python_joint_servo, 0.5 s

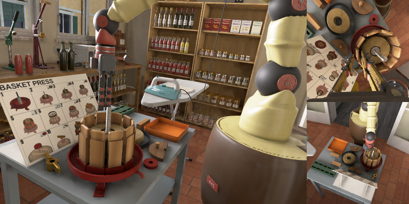R joints 25 6 44 78 0 52 -32, 555 -246 225, 0 0 -100, -12 99 0, 26. Torso joints 255. Base. Camera 644 466 460, -36 -89 -29, -93 34 11
arm.servo_j([0.441, 0.104, 0.760, 1.358, 0.001, 0.914, -0.565])
arm.gripper.move(0.026)
torso.move(0.255)
base.move(0.000, 0.000, 0.000)

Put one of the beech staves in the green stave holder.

arm.servo_j([0.440, 0.140, 0.788, 1.356, 0.001, 0.851, -0.564])
